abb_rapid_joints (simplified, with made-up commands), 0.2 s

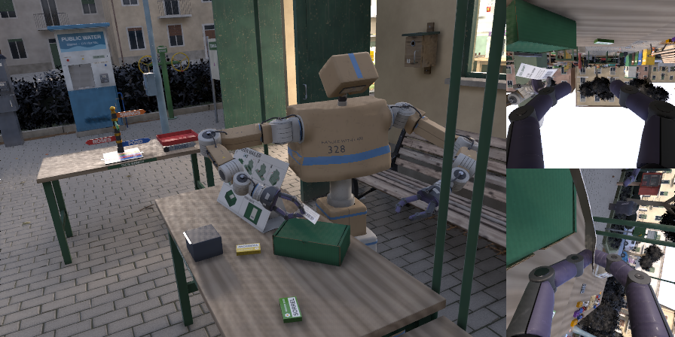R joints 97 98 -116 120 -12 25 65, 386 -326 213, 57 73 -37, 23 30 93, 0, tips 0 -4 145, 0 7 146. L joints 63 32 -67 85 -35 18 -32, 489 11 196, 18 -93 -31, 98 20 -5, 44, tips 0 31 146, 0 -30 147. Torso joints 445. Base. Camera 1522 -704 800, -93 18 -33, 22 97 -8
T_ROB_R: MoveAbsJ [96.7,98.4,-115.6,119.6,-12.4,25.0,65.3], v10, fine, tool0;
T_ROB_R: g_MoveTo 0.0;
T_ROB_R: Set_thumb [0.0,-4.1,144.9];
T_ROB_R: Set_index [0.0,7.1,146.2];
T_ROB_L: MoveAbsJ [63.3,32.4,-67.2,85.1,-34.7,18.2,-31.7], v10, fine, tool0;
T_ROB_L: g_MoveTo 44.5;
T_ROB_L: Set_thumb [0.0,30.6,146.2];
T_ROB_L: Set_index [0.0,-30.5,146.9];
Set_torso [444.8];
Set_base [0.0,0.0,0.0];

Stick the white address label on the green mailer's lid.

T_ROB_R: MoveAbsJ [96.7,94.7,-115.6,117.7,-11.6,25.5,66.1], v80, fine, tool0;
T_ROB_R: Set_thumb [0.0,8.9,137.5];
T_ROB_R: Set_index [0.0,-15.4,133.6];
T_ROB_L: MoveAbsJ [63.3,32.3,-67.2,85.0,-34.7,18.2,-31.7], v80, fine, tool0;
T_ROB_L: g_MoveTo 44.1;
T_ROB_L: Set_thumb [0.0,30.3,146.1];
T_ROB_L: Set_index [0.0,-30.8,146.8];
Set_base [1.9,2.7,-1.7];
